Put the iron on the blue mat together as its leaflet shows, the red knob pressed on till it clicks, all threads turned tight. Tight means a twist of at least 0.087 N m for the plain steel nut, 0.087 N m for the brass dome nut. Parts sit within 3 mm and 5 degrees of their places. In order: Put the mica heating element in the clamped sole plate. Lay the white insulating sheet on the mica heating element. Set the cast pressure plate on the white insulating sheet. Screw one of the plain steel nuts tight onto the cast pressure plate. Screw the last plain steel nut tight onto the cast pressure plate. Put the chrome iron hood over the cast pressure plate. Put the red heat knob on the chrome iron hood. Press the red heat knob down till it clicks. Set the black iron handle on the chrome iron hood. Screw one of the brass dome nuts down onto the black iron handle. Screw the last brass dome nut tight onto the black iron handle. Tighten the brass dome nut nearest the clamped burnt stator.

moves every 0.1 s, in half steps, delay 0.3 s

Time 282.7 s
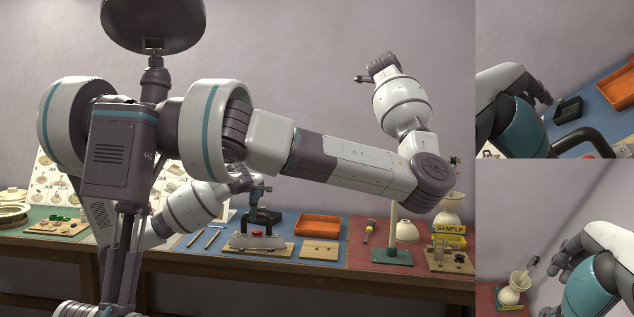C512 R639550660527593526567462564046t522525653i534591655m509591654e610576534 L516627664510589545478546414083t521512653i523371653m508445600e403649618

L520500502494504498500t500494501i499506501
L543500504488508499500t500491501i500509501
L569502506482512497500t500489501i500510501
L588504507478514498500t500489501i500510501e570486510
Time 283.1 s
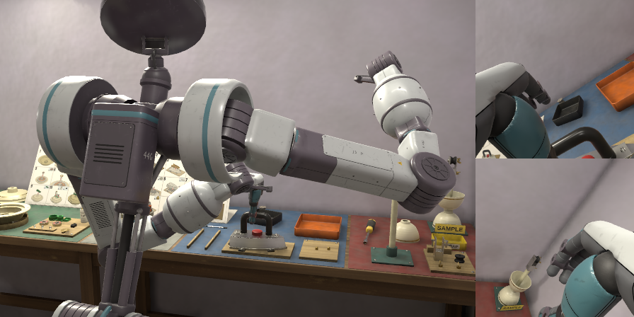C512 R639550660527593526567462564046t522525653i534591655m509591654e610576534 L517627664511589543477545414082t521512652i521374654m508446593e405649618

L596506508477514499500i500510500e578478513
L600508509477516499500t500496499i500511500e582474512
L602512509476516503500t500499498i500510498e575458535
L602520507479514508500t500496499i500510492e565434569
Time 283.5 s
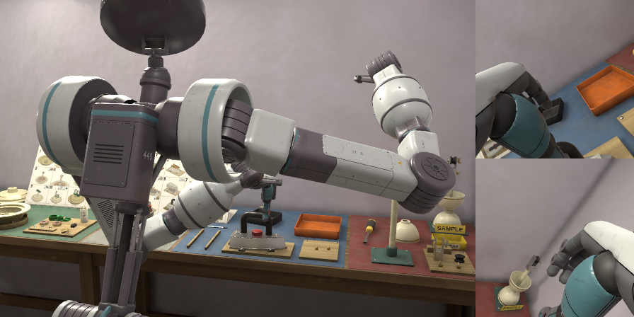C512 R639550660527593526567462564046t522525653i534591655m509591654e610576534 L535629665515595528469532410061t521498655i521387655m508446593e419646619

L598528508482512511500t500492500i502510487e555414587
L585540509481510513500t500491499i503509483e547414581
L562548508485508510500t501490493i503509487e531428563
L542552506489506507500t502489486i502509493e514444550
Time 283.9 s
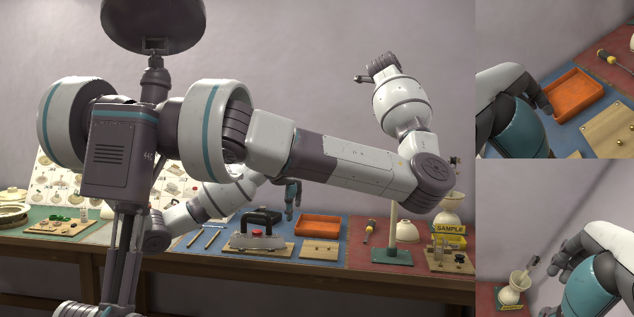C512 R639550660527593526567462564046t522525653i534591655m509591654e610576534 L554632666512598513460517410052t521495653i522400650m508446593e435633631

L522558504492504506500t502489482i501510499e500456542
L510562503494504505500t501491485i501511500e495478524
L503564503t500491492i500505500e493502502
L500564500498502501500t500490498i501505500e493516489
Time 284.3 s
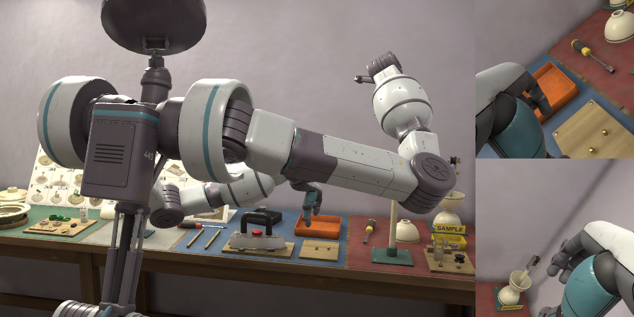C512 R639550660527593526567462564046t522525653i534591655m509591654e610576534 L567645666502600503454504411030t524480641i525413635m508446593e440619643

L499556502498500501500t500491500e494512492
L500544500498500501500e495500503
L500522500t500498500e496494507
L499506502t501498500
